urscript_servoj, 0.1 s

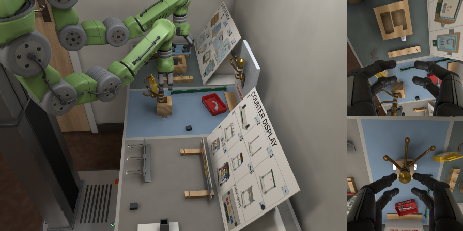R joints -45 13 46 53 121 146 73, 433 153 147, 0 0 -100, -6 100 0, 32, tips 19 -24 147, 18 24 147, -18 22 146, -18 -21 146. L joints 23 -1 69 46 63 -151 -152, 507 377 181, 0 0 -100, 98 -21 0, 32, tips 18 24 130, 18 -24 130, -18 -24 131, -18 24 130. Torso joints 733. Base. Camera 423 -817 887, 3 72 -69, 100 -5 0
servoj([-0.7821, 0.2195, 0.8088, 0.9249, 2.1174, 2.5541, 1.2699]) # right
rq_move(190) # right
set_thumb([0.019, -0.024, 0.147]) # right
set_index([0.018, 0.024, 0.147]) # right
set_middle([-0.018, 0.022, 0.146]) # right
set_ring([-0.018, -0.021, 0.146]) # right
servoj([0.3962, -0.0163, 1.2082, 0.8005, 1.0963, -2.6384, -2.6538]) # left
rq_move(189) # left
set_thumb([0.018, 0.024, 0.130]) # left
set_index([0.018, -0.024, 0.130]) # left
set_middle([-0.018, -0.024, 0.131]) # left
set_ring([-0.018, 0.024, 0.130]) # left
set_torso([0.733])
set_base([0.000, 0.000, 0.0000])

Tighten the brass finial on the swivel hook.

servoj([-0.7993, 0.2057, 0.8755, 0.8460, 2.1661, 2.4885, 0.8232]) # right
rq_move(191) # right
set_middle([-0.018, 0.024, 0.147]) # right
set_ring([-0.018, -0.024, 0.147]) # right
rq_move(190) # left
set_thumb([0.018, 0.025, 0.130]) # left
set_index([0.018, -0.025, 0.131]) # left
set_middle([-0.018, -0.024, 0.130]) # left
set_ring([-0.018, 0.023, 0.131]) # left
set_base([0.000, 0.000, 0.0001])
